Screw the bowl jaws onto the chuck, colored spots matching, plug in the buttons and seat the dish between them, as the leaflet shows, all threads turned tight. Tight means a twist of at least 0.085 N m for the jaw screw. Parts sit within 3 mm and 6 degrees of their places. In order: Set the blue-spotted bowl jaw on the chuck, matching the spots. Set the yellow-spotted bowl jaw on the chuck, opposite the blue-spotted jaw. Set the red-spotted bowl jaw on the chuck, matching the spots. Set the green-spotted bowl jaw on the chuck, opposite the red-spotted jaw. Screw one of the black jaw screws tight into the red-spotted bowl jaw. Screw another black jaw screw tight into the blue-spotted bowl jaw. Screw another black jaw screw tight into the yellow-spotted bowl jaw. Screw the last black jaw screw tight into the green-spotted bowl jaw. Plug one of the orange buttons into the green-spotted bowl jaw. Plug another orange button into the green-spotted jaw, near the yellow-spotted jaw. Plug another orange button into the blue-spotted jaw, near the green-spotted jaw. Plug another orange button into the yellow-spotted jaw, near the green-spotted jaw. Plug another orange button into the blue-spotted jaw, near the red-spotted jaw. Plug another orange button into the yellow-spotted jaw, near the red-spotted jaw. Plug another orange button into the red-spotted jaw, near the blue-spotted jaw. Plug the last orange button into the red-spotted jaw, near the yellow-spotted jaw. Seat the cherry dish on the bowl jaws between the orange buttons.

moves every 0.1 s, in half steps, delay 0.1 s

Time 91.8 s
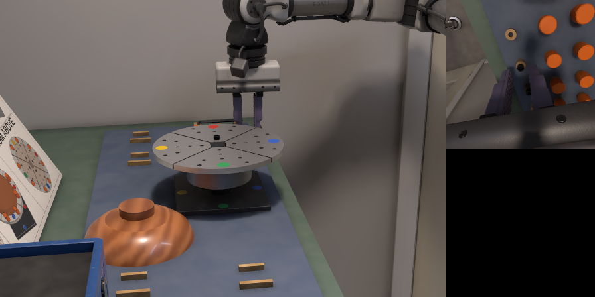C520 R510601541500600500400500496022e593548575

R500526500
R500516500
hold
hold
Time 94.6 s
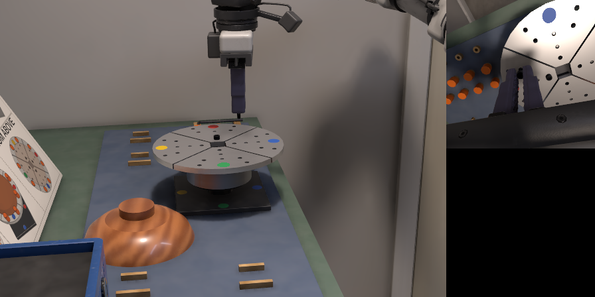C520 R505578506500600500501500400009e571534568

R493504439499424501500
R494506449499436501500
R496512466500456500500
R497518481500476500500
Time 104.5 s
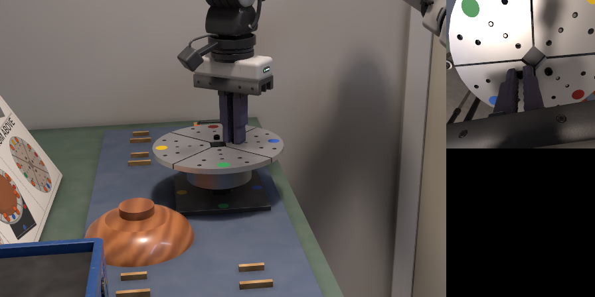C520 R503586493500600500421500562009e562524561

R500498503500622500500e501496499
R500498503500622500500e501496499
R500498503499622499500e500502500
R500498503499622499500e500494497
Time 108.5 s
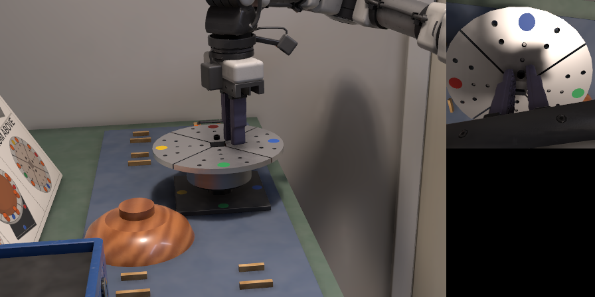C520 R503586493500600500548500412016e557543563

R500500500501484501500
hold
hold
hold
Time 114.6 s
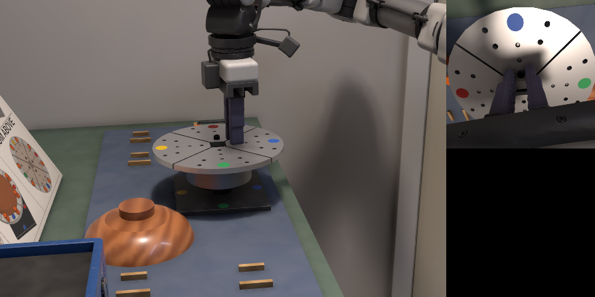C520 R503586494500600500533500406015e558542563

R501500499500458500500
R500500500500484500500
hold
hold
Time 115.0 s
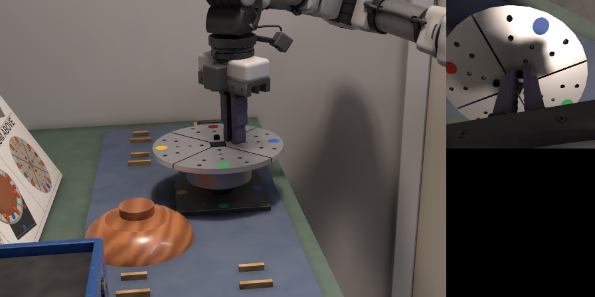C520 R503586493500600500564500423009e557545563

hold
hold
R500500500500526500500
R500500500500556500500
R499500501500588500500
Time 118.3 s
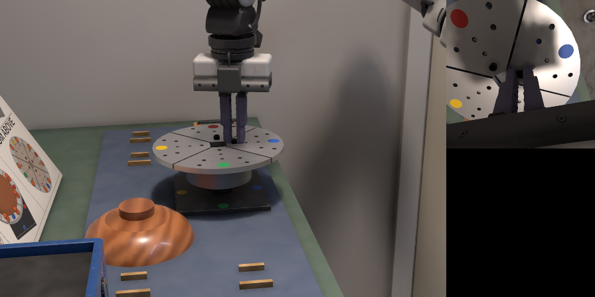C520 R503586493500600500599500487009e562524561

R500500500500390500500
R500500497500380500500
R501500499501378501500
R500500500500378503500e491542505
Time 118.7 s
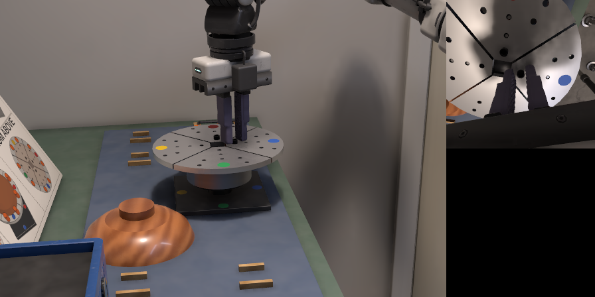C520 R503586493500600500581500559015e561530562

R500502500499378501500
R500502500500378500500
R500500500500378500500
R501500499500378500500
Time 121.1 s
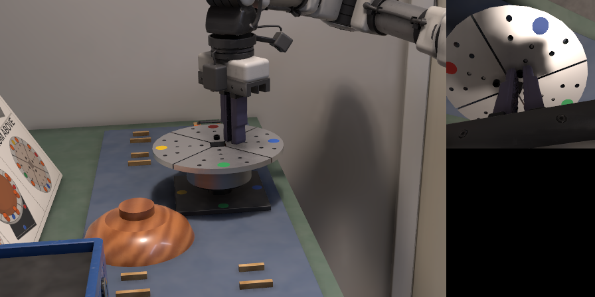C520 R503586493500600500564500423009e557546563

hold
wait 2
R500500500500528500500
R500500500500558500500
R500500500500586500500
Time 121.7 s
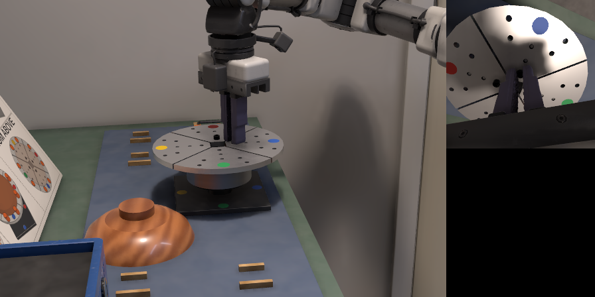C520 R503586493500600500559500419009e557545563

R499500501500602500500
R499500501500612500500
R499500501500616500500
R499500501500616500500
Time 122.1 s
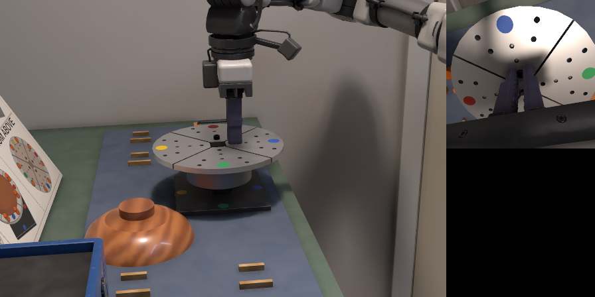C520 R503586493500600500495500400009e558541563

R499500501500616500500
R499500501500616500500
R499500501500616500500
R500500503500616500500
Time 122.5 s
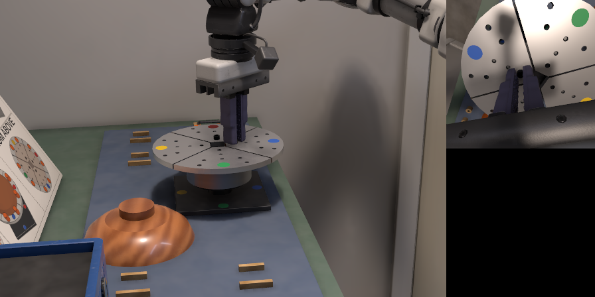C520 R503586493500600500423500436009e560534563

R500500503500616500500
R500498503500616500500
R500498503501616499500
R500498503500616497500e503478494
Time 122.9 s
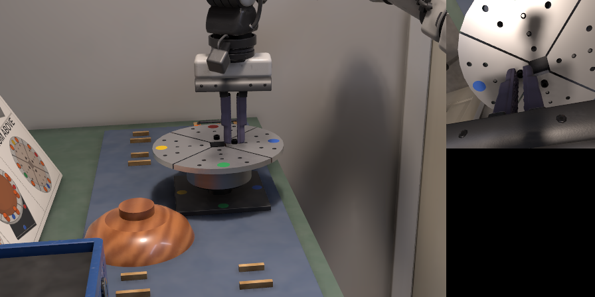C520 R503586493500600500401500512009e562527562

R500498503500614500500e501494499
R500498503500600500500
R500498503500584500500e504486496
R500498503501576499500e499504501
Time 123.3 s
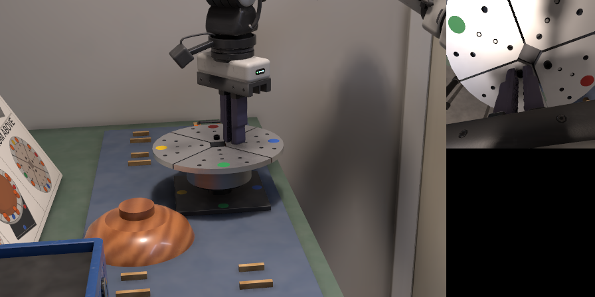C520 R503586493500600500438500579009e562524561

R500498503501574499500e496510501
R500498503500574500500
R500498503500574500500
R500498503500576500500e499504501
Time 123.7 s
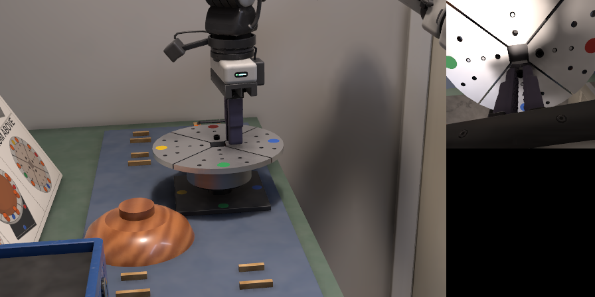C520 R503586493500600500486500599009e562524561

R500498503501572499500
R499498501500556500500e499504501
R500498503500538500500
R500498503500526500500
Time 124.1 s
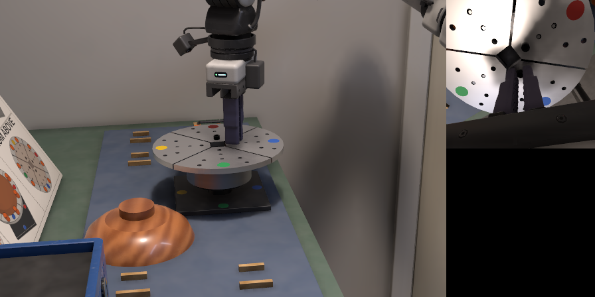C520 R503586493500600500534500594009e562523561

R500498503500524500500
R500498503500524500500
R501498501500528500500e497512503
R501498501501544499500e494520505
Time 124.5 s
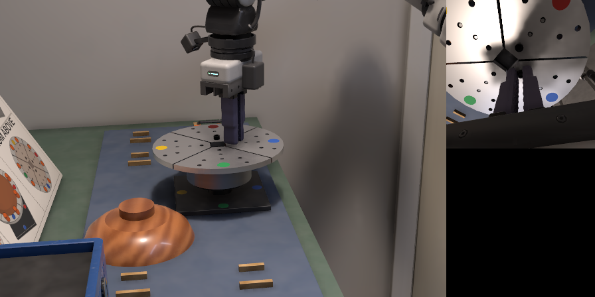C520 R503586493500600500551501586008e563522561

R501498501501562499500
R500498500500572500500
R500498500500572500500e501494499
R500500500500482500500e499506501
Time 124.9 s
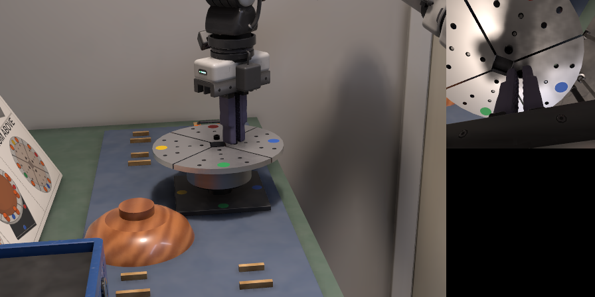C520 R503586493500600500580500560008e562523561

hold
hold
hold
hold
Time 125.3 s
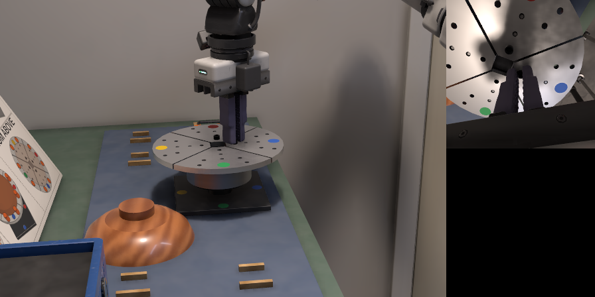C520 R503586493500600500575500566008e562523561

R501500499500500500510
hold
hold
R500500500
R500496500
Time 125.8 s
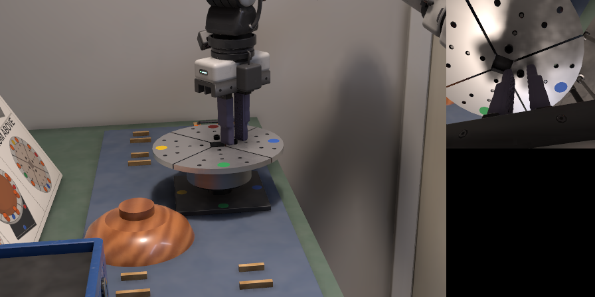C520 R503586493500600500575500566018e562523561

R499486501500498500500
R500478508500490500504
R503480530500468500500
R506488551500446500500
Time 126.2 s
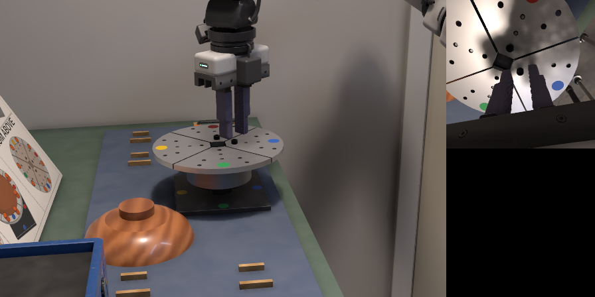C520 R503583494500600500571500570022e563523561

R507496570500426500500
R508498577500416500500
R508500580500412500500
R508500580500412500500
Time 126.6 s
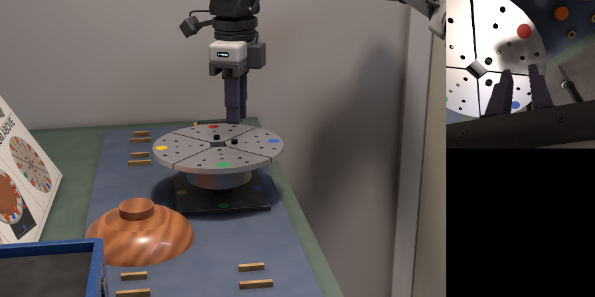C520 R505582509500600500526500596022e571529567

R508500580501412501500
R506500581501412501500
R509500581501410499500e546518515
R509502581501410499500e548502511
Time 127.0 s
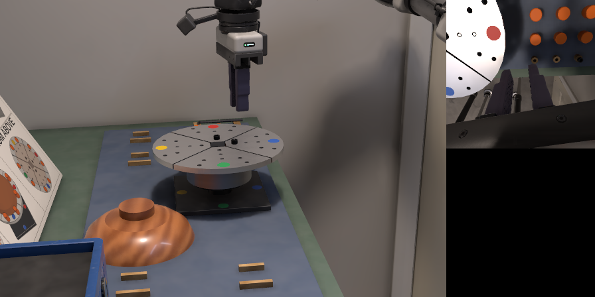C520 R506582525500600500465500594022e581537571

R508504580501412501500e542504508
R508508580501412501500e538522509
R506524581500410500500e535528509
R506542575500416500500e538512506
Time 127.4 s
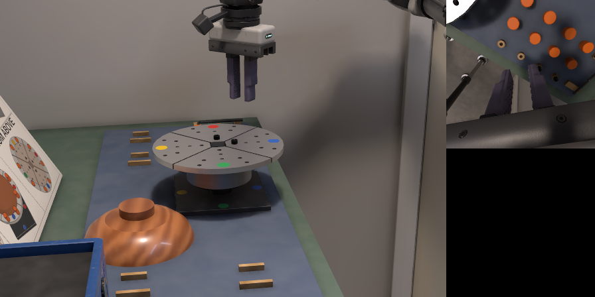C520 R508583541500600500417500555022e590539573

R506564557501436501500e528516504
R504570537503458500500
R502558517500480500500
R501536507500492500500
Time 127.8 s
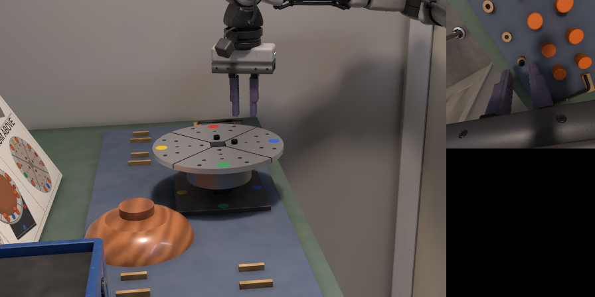C520 R509596552500600500402500517022e595544575

R501516501
R500506500
hold
hold
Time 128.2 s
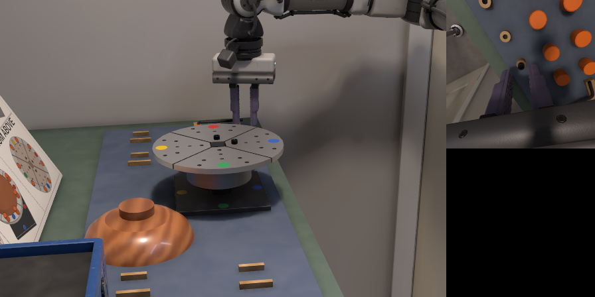C520 R509599552500600500401500516022e596547575

R500512500
R499524499500502500500
R499530499
R500524500
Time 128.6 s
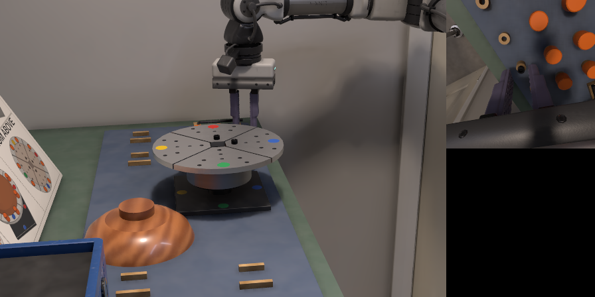C520 R509602552500600500401500517022e596548575

R500514500
hold
hold
R500500500500500500478
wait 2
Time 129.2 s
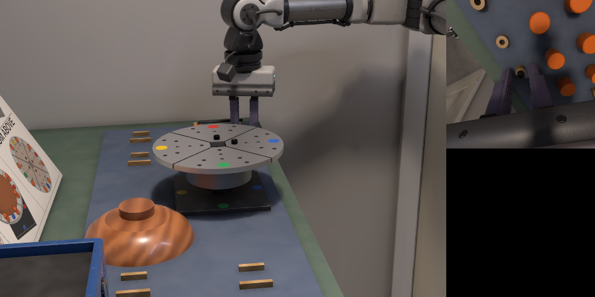C520 R509605552500600500401500517022e596549575

hold
hold
hold
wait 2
R500486500
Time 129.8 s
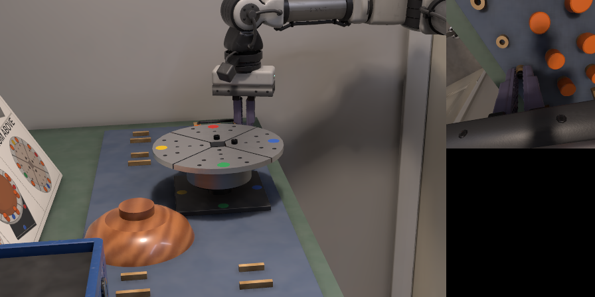C520 R509605552500600500401500517009e596549575

R500470500500498500500
R497440494500494500500
R495418486500484500500
R489404461500462500500
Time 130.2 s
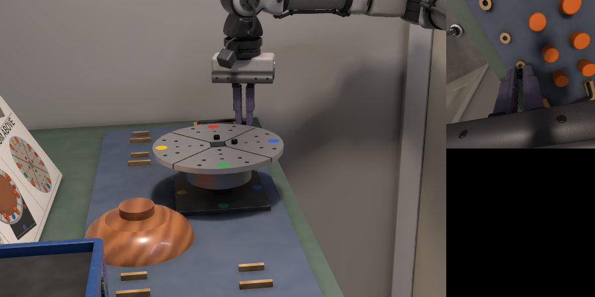C520 R509596551500600500401500514009e596546575

R483408440500438500500
R477430424500420500500e448462488
R475458417500412500500e448460485
R476480414500408500500e445472485
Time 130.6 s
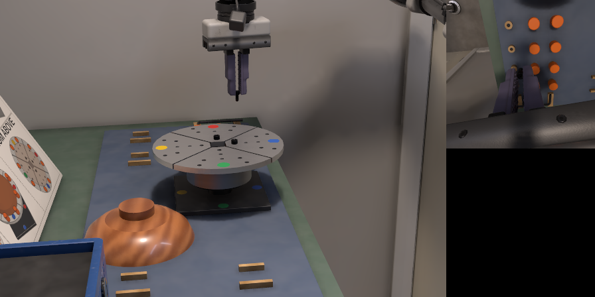C520 R505580539500600500405500468009e588537573

R474492415500408500500
R474498415500408500500
R474500415500410500500
R476500414499410501500
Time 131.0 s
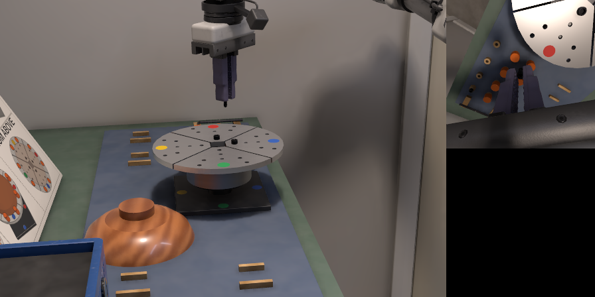C520 R500578522500600501444500417009e576535570

R476500414499408501500e436492472
R474500415500408500500e438478467
R474500418500410500500e435486464
R477502424500418500500
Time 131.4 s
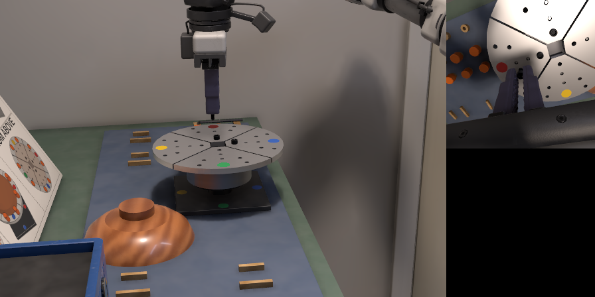C520 R495578504500600500506500400009e562534564

R480506434499430501500
R486512456499452501500
R494518476500472500500
R498514491
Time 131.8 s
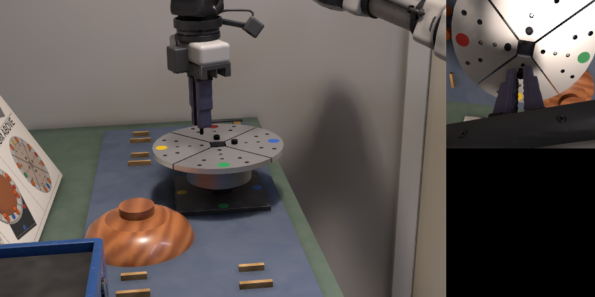C520 R491580493500600500548500412009e551535558

hold
R500502500
hold
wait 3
R501504501
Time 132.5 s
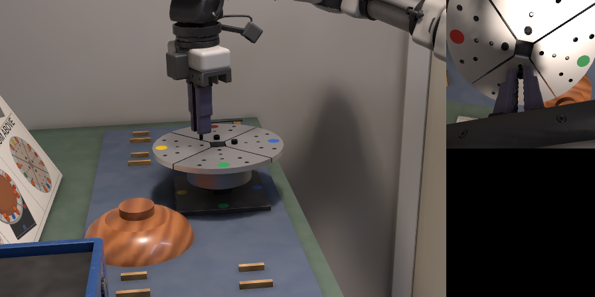C520 R491581492500600500550500413009e550536558

R501508501
R501512501
R500512500
R500512500
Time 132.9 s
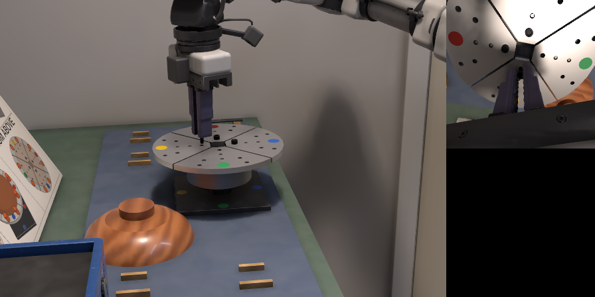C520 R491583492500600500550500413009e550537558

R500512500
R500512500
R500510500
hold
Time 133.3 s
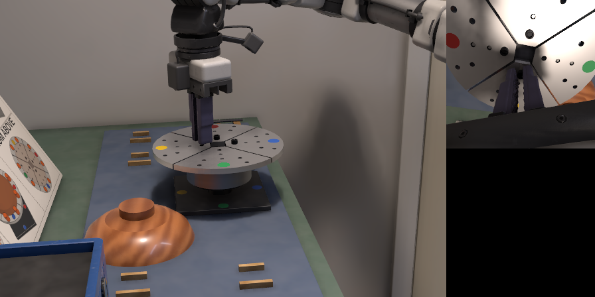C520 R491585492500600500550500413009e550538558

hold
R500500500500526500500
R500500500500554500500
R500500500500586500500
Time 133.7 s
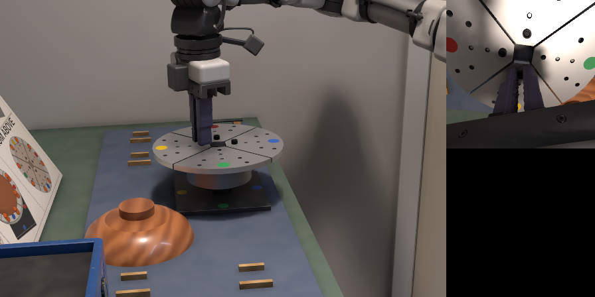C520 R491586492500600500539500408009e551538558

R500500500500606500500
R499500501500616500500
R499500501500618500500
R500500503500620500500
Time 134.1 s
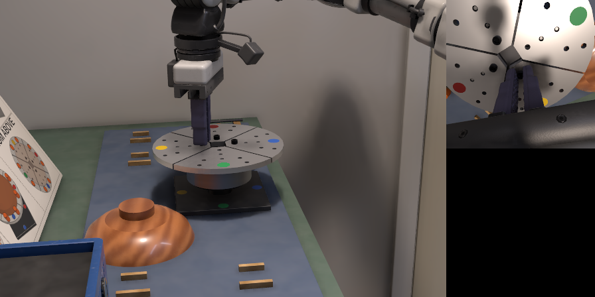C520 R491586492500600500467500406009e551534558

R500500503500620500500
R500500503500620500500
R500500503500620500500
R500500503500620500500
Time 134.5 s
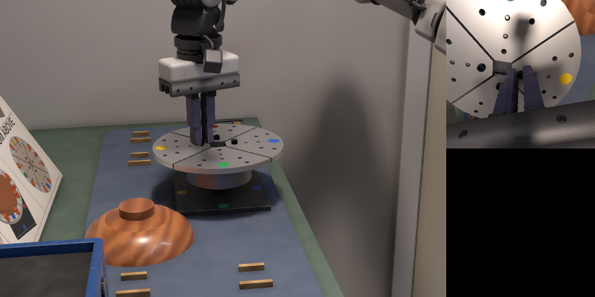C520 R491586492500600500407500462009e553528557

R500500503500620500500e506484497
R500500503499620499500e501496499
R500500503499620499500e501496499
R500500503501620499500e499504501
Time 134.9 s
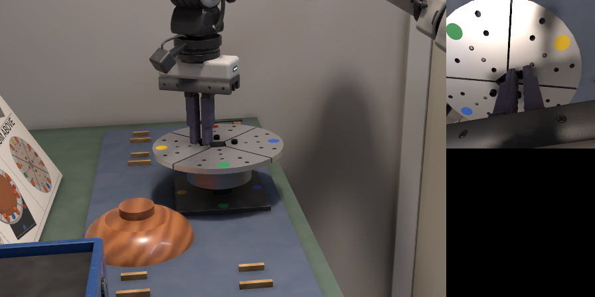C520 R491586492500600500410500544009e554524556

R500498503501620499500
R501498501501620499500e499504501
R501498501500620500500e501502501
R501498501500620500500
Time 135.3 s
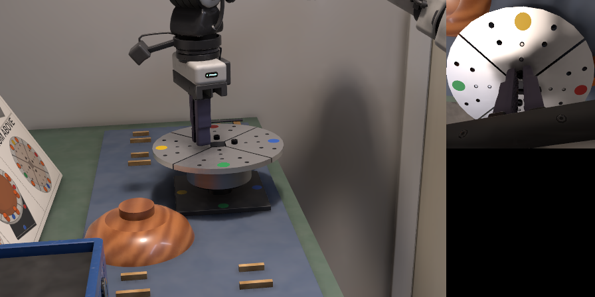C520 R491586492500600500474500597009e554524556

R501498501499620499500e501502501
R501498501499620499500
R501498501499620499500e499506501
R501498501501620499500e499504501
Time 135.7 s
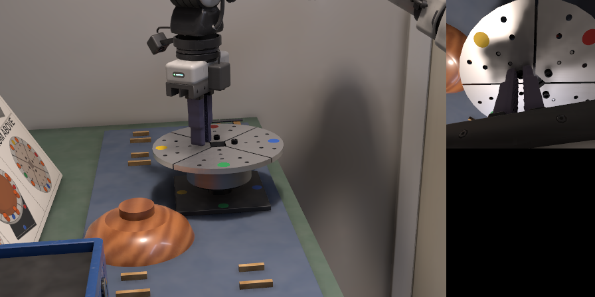C520 R491586492500600499556501583009e554524556

R501498501501620499500
R501498501500618497500e499504501
R501498501499616499500e500502500
R500498500500598500500
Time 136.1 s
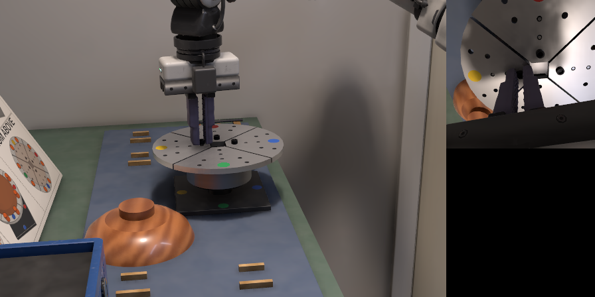C520 R491586492500600500599500514009e554523556

R500498500500570500510
R500498500500516500506
R500498500500462500500e496516504
R500498500500416500500
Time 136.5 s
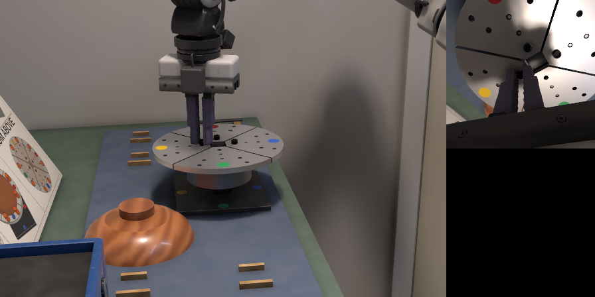C520 R491586492500600500598500480009e555521556

R500500500500392500500
R500502500501380501500
R500500500501378501500
R500500500500378500500
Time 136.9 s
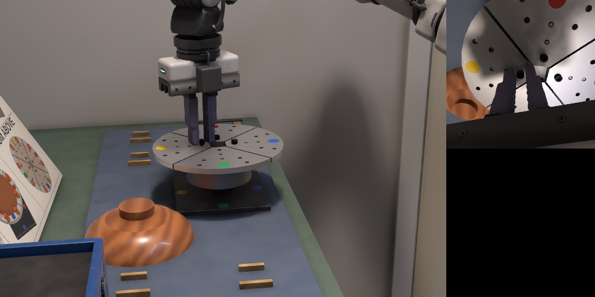C520 R491586492500600500585500553015e553528557

R500500500500378500500e490536504
R500502500500378500500
R501500499501378501500
R500500500501378501500
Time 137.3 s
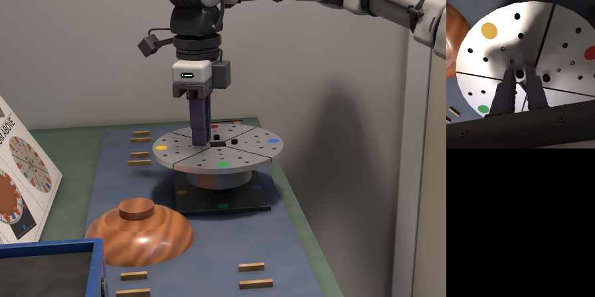C520 R491586492501600500514500599015e551534558

R500500500500378500500
R500500500500378500500
R500502500500378500500
R500502500500378500500
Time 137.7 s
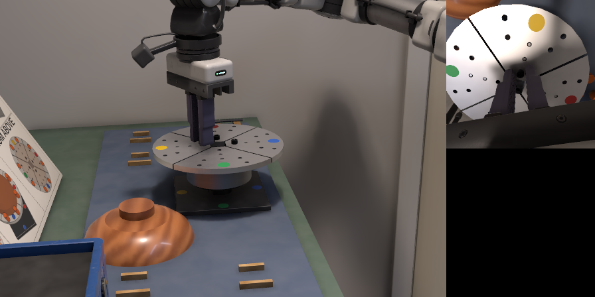C520 R491586492500600500434500575015e550539558

R500502500500380500500e500500500
R500500500499380501500
R500500500499378501500
R500500500500378500500
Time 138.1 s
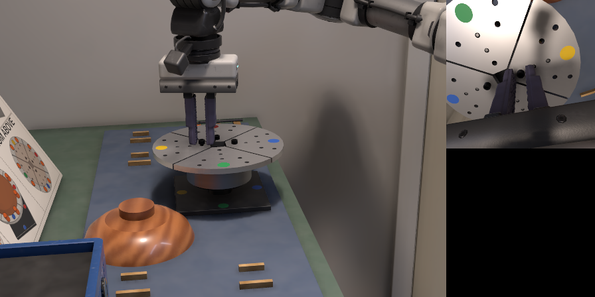C520 R491586492500600500400500499015e550541558

R500500500501378501500e503490500
R500500500500378500500e506478500
R501500501500378500500
R500500500500378500500
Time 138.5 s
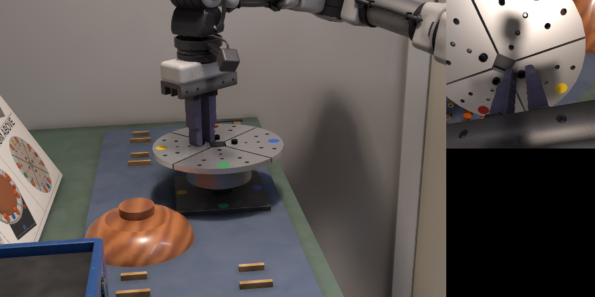C520 R491586492500600500436500423015e550540559

R500500500500378500500e497510500
R499500499500378500500e503484500
R500500500500382500485
R500500500500400500500
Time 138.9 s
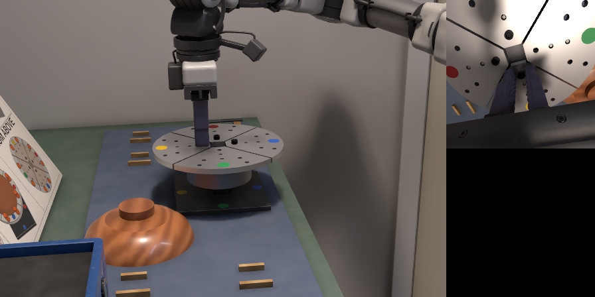C520 R491586492500600500516500401015e550541558

R500500500500424500500
R500500500500458500500
R500500500499484501500
hold
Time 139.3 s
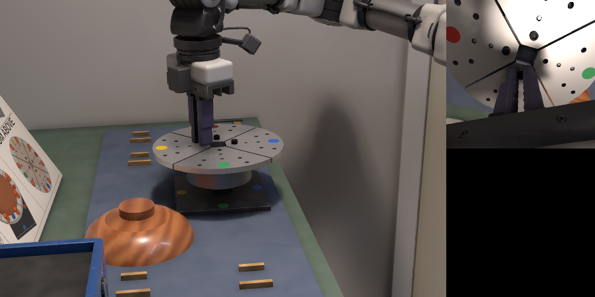C520 R491586492500600500558500419009e550542558

hold
hold
hold
R500500500500526500500
R500500500501556499500
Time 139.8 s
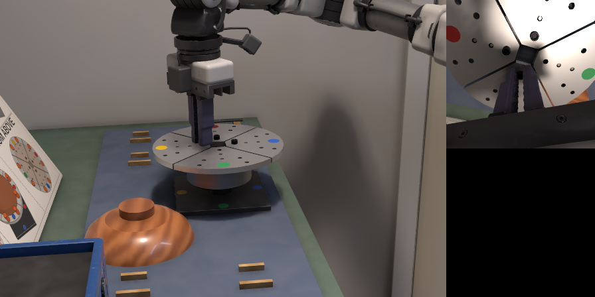C520 R491586492500600499558500418009e550543559

R500500500501588499500
R500500500500608500500
R499500501500620500500
R499500501500622500500
